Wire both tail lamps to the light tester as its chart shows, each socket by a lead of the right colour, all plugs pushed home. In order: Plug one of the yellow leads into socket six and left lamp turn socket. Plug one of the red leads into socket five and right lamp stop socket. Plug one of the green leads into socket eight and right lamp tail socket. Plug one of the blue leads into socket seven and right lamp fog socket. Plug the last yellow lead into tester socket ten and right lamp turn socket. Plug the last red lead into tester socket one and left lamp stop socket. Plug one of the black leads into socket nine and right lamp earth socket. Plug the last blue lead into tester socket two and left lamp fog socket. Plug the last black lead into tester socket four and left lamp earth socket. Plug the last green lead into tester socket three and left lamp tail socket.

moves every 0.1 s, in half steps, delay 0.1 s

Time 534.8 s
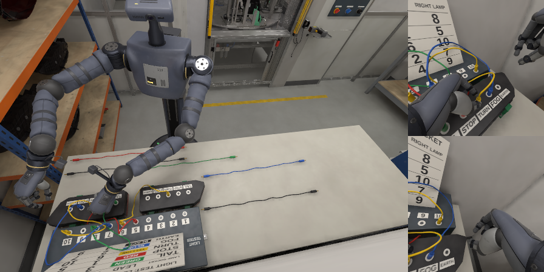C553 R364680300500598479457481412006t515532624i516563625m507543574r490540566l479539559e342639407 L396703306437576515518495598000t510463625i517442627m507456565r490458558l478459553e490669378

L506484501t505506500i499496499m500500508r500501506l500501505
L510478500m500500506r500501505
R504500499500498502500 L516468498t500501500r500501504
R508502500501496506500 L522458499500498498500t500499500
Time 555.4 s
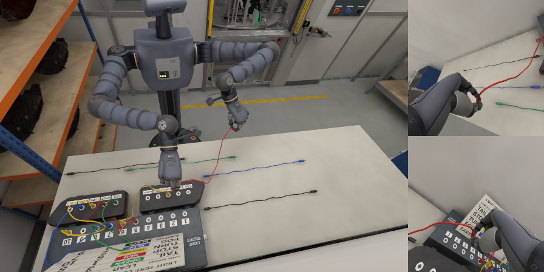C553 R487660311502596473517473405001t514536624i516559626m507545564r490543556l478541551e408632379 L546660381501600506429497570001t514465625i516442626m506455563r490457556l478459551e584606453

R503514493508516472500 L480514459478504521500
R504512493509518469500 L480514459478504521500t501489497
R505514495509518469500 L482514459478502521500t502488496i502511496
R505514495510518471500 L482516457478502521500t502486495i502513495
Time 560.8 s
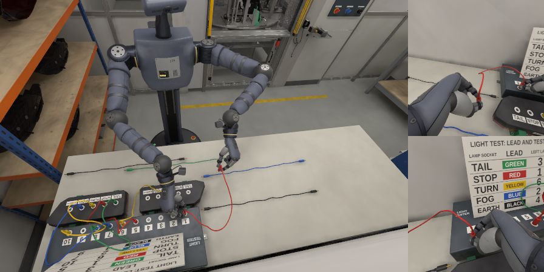C553 R493700299558579479466499406000t516537624i516557626m507545563r490543556l478541551e413661385 L532681343453579461436500577001t515464624i516441626m506455563r490457556l478459551e583630445

R500524498
R500518500t503526489i505473487
R500508500502500501500t500509497i501490497
R500500500500500500500t500499500i500501500
R500496500t500498500i500502500
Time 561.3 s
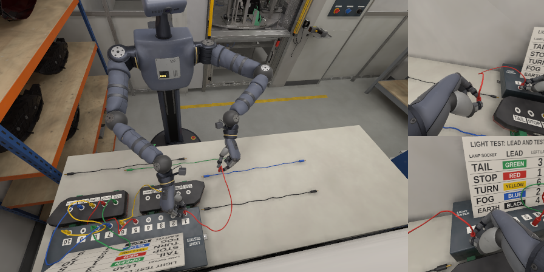C553 R493700299558579479466499406001t516536624i516558626m507545563r490543556l478541551e412661385 L532682342453580461436500577001t515464624i516441626m506455563r490457556l478459551e584630445

R500492500t500497500i500503500
R498486500
R495480503i500502500e485488495 Lt501491497
R487468505t500499500m500499504r500499502l500499501 L496500499
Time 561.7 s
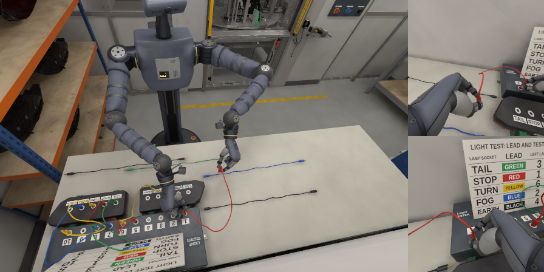C553 R493698299558579479466499406005t515533624i516561626m507545563r490543556l478541551e411660385 L532682342453580461436500577001t515464624i516441626m506455563r490457556l478459551e584630446

R481456506499498502500r500497504l501498505 L487500495
R481448508499498506500m500498505r500498506l500499504 L467502489
R482446510500496510500m499500506r500499503 L446506482
R484446512502496516500r500500502l500500502 L426508474e459504446
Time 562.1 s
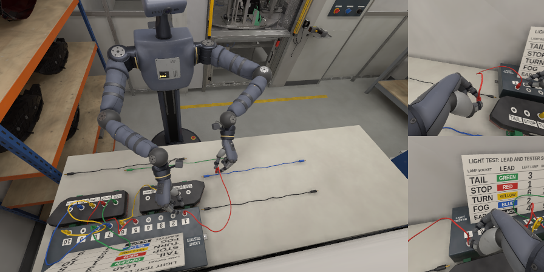C553 R489688301555580479467498406006t515532624i516562626m507543568r490540561l478540555e406657383 L527682340453580461436500577001t515464624i516441626m506455563r490457556l478459551e582631443

R484448512503496520500m499501504r500500502 L408508468
R486448511503494520500m500500502 L402506465
R484448512503494520500m500500502r500500502l500500502e498456490 L402508465e434512437
R485448514501494522500r500500502e498454490 L404508467e427508443
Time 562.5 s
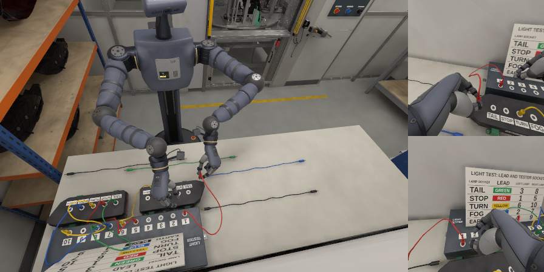C553 R485677304544588482471495404006t515532624i516562626m506543573r490540563l478540557e404650381 L507684333453580462436499577001t515464624i516441626m506455563r490457556l478459551e571633430

R481450517502494524500r500500502 L411510469e431510450
R473456525502492526500l501500501 L428518472t500491497e435514458
R463460533502492528500l501499501 L449522473
R454466541502492528500 L470530476
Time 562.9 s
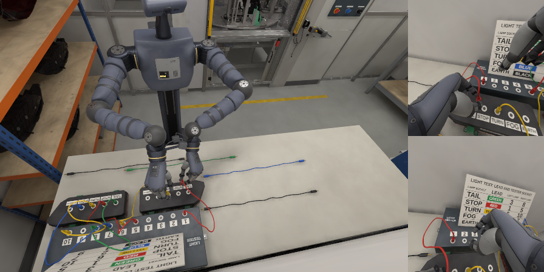C553 R479667308528595485478491403006t515532624i516562626m506544574r490540566l479540559e403641380 L489687326453580462436499577001t514464624i516441626m506455563r490457556l478459551e555635419

R452472542502492528500 L485532481
R463480533501494522500 L493534487
R476490522501496514500 L496530493
R490496509502498508500 L501522496
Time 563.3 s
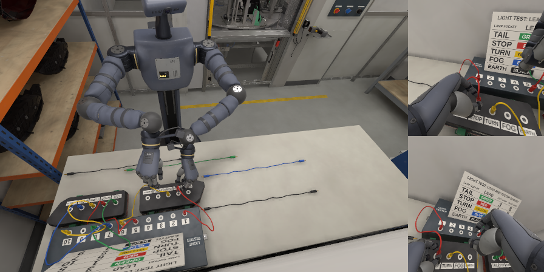C553 R470661316511598486484488402006t515532624i516562626m506544574r490540566l479539559e396636380 L486694323453580462436500577001t514464624i516441626m506455563r490457556l478459551e549640416

L500512500
L500506502
R500500502
hold
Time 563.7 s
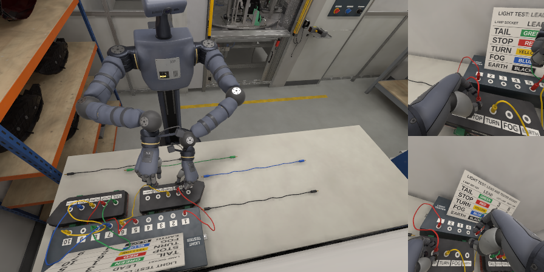C553 R469661317509599487485488402006t515532624i516562626m506544574r490540566l479539559e396635380 L486697322453580461436500577001t514464624i516441626m506455563r490457556l478459551e548642416

hold
L500502500
L502506500
L502510500
L502512500
